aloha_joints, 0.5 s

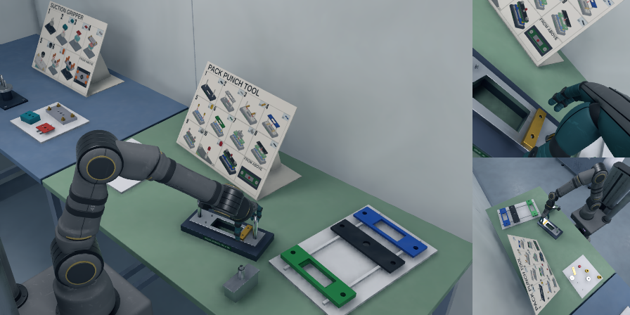R joints 23 12 -7 117 59 33 -84, 473 -133 56, 5 7 -100, 99 16 6, 71, tips 12 -2 104, 19 82 105, 5 80 105. Torso joints 496. Base. Camera -328 -859 1013, 60 57 -56, 69 -73 -1
[0.405, 0.206, -0.129, 2.049, 1.027, 0.580, -1.467, 0.88, 0.012, -0.002, 0.104, 0.019, 0.082, 0.105, 0.005, 0.080, 0.105, 0.496, 0.000, 0.000, 0.000]

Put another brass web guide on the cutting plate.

[0.402, 0.204, -0.127, 2.054, 1.028, 0.576, -1.466, 0.88, 0.012, -0.002, 0.104, 0.020, 0.080, 0.105, 0.005, 0.081, 0.105, 0.496, 0.000, 0.000, 0.000]
